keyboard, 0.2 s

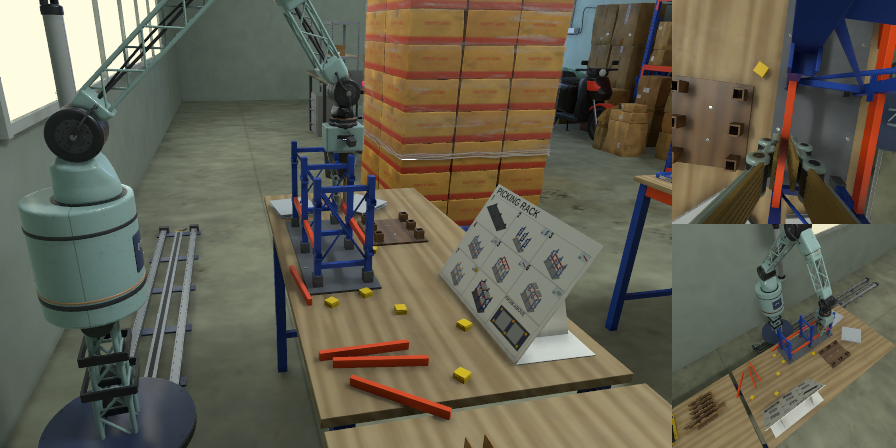R 26 519 1544, 0 100 0, -98 0 -21, 11. Base. Camera 658, 0 37 93, 100 -1 0

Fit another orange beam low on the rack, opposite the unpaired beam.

> f6 x11
